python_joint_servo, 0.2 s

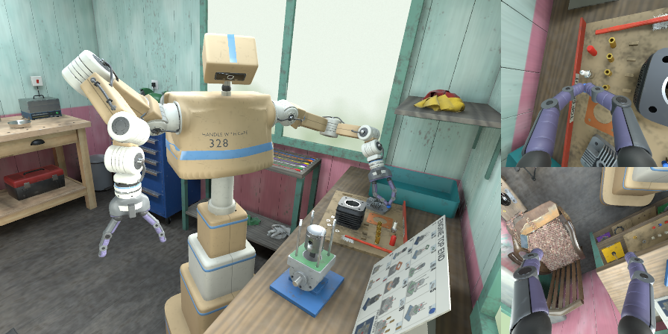R joints -40 140 18 106 -48 26 52, 372 -414 1042, 0 0 -100, 0 100 0, 126, tips 0 -74 146, 0 74 147. L joints -13 72 20 93 -60 -9 120, 414 569 983, 60 -7 -79, -63 -65 -42, 0, tips 0 7 146, 0 -7 147. Torso joints 579. Base. Camera 1056 -476 1519, -81 47 -36, 48 87 6
right.servo_j([-0.690, 2.440, 0.313, 1.855, -0.834, 0.448, 0.911])
right.gripper.move(0.126)
right.move_thumb(0.000, -0.074, 0.146)
right.move_index(0.000, 0.074, 0.147)
left.servo_j([-0.222, 1.263, 0.352, 1.619, -1.041, -0.150, 2.087])
left.gripper.move(0.000)
left.move_thumb(0.000, 0.007, 0.146)
left.move_index(0.000, -0.007, 0.147)
torso.move(0.579)
base.move(0.000, 0.000, 0.000)

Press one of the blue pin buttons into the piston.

left.servo_j([-0.207, 1.283, 0.319, 1.668, -1.024, -0.122, 1.980])
left.move_thumb(0.000, -0.004, 0.141)
left.move_index(0.000, 0.010, 0.138)
